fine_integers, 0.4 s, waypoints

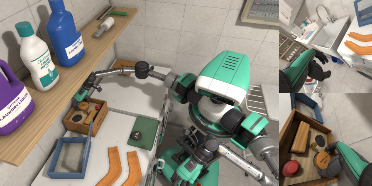R 583 -628 93, 2 -12 -99, 99 14 0, 59, tips 15 7 125, 24 82 125, 6 81 125, -10 43 56, -22 42 51. L 491 135 223, 10 -1 -100, -100 -1 -10, 29, tips 15 -25 125, 23 -69 125, 6 -69 125, -10 -40 67, -21 -39 59. Base. Camera 819 273 1043, -45 -56 -70, -78 63 0
58329,-62759,9346,19989,22949,-1190,5939,1509,680,12460,2353,8163,12540,621,8075,12510,-1032,4290,5572,-2214,4225,5064,49120,13509,22282,-21860,21640,-1101,2928,1517,-2471,12467,2338,-6863,12509,625,-6936,12512,-1022,-4034,6657,-2134,-3934,5922,0,0,0

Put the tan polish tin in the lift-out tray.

58369,-62773,8594,19982,22944,-1186,5842,1483,665,12460,2346,8249,12537,621,8127,12562,-1067,4236,5640,-2172,4226,5051,49109,13526,22289,-21861,21639,-1105,2904,1503,-2407,12487,2335,-6860,12511,582,-6940,12540,-1032,-3994,6577,-2105,-3924,5929,0,0,1
